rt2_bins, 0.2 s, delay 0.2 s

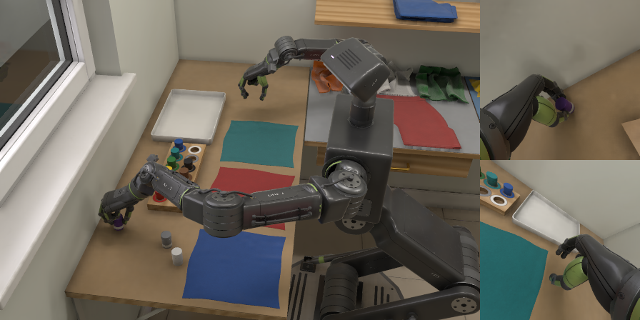R 396 -373 124, 1 0 -100, 100 -9 1, 43, tips 15 18 124, 24 76 125, 7 76 125, -10 40 66, -22 39 59. L 667 244 42, 14 3 -99, -97 -21 -14, 21, tips 15 -25 125, 24 -63 125, 6 -60 125, -10 -40 58, -21 -39 53. Base. Camera 52 1250 1141, 19 -76 -62, -97 -23 -1

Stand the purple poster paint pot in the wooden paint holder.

0 128 128 128 128 128 128 139 128 128 128 128 128 128 128 128 128 128 128 128 128 128 128 127 127 149 128 128 128 238 128 128 128 128 128 128 128 128 128 127 127 127 128 128 128 128 128 128
